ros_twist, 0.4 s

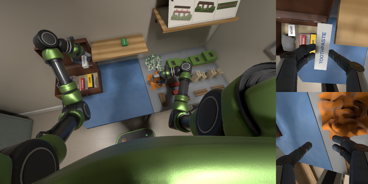R 489 -258 102, 13 48 -87, -22 -84 -50, 46, tips 0 -32 145, 12 31 147, -12 31 147. L 634 201 309, 27 -1 -96, 0 -100 1, 26, tips 0 22 145, 12 -21 147, -12 -22 146. Base. Camera 92 -15 879, 40 -10 -91, -24 -97 0

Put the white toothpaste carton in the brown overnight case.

right_twist: {linear: {x: 0.000, y: 0.001, z: 0.000}, angular: {x: 0.00, y: 0.00, z: 0.00}}
right_gripper: {position: 0.047}
right_thumb: {thumb_x: 0.000, thumb_y: 0.000, thumb_z: 0.000}
right_index: {index_x: 0.000, index_y: 0.000, index_z: 0.000}
right_middle: {middle_x: 0.000, middle_y: 0.000, middle_z: 0.000}
left_twist: {linear: {x: -0.022, y: 0.142, z: -0.111}, angular: {x: 0.00, y: 0.03, z: 0.01}}
left_gripper: {position: 0.012}
left_thumb: {thumb_x: 0.000, thumb_y: 0.000, thumb_z: 0.000}
left_index: {index_x: 0.000, index_y: 0.000, index_z: 0.000}
left_middle: {middle_x: 0.000, middle_y: 0.000, middle_z: 0.000}
cmd_vel: {linear: {x: 0.000, y: 0.000}, angular: {z: 0.000}}
